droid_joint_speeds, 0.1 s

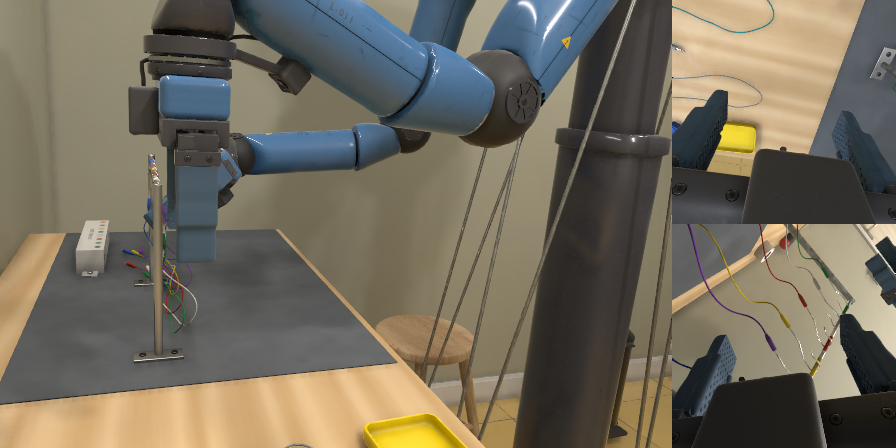R joints 8 5 80 -102 67 -56, 569 -83 145, 50 84 -22, -65 53 54, 94. L joints 7 29 86 0 -115 -7, 589 276 199, 0 0 -100, 0 -100 0, 94. Torso joints 757. Base. Camera 634 747 319, -34 -91 -23, -94 33 6

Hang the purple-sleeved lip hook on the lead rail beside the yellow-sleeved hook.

[0.24, -0.50, 0.51, 0.22, -0.33, 0.16, 0.00, 0.01, -0.01, 0.02, 0.00, -0.01, -0.01, 0.00, 0.000, 0.000, 0.000, 0.00]
